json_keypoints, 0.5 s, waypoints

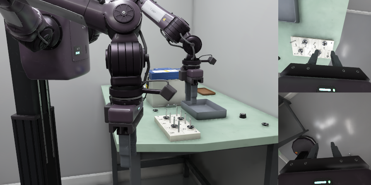R 454 -505 144, 0 1 -100, 0 -100 -1, 42. L 577 -10 144, 0 0 -100, 40 -91 0, 42. Base. Camera 588 -1008 403, -20 95 -23, 98 20 -2
{"right": {"points": [454.4, -505.3, 264.1, 454.0, -473.8, 144.3, 454.1, -535.3, 143.9]}, "left": {"points": [576.9, -10.1, 264.0, 589.4, -38.0, 143.9, 564.5, 18.4, 144.0]}, "base": [0.0, 0.0, 0.000]}

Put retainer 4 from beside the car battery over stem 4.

{"done": true}
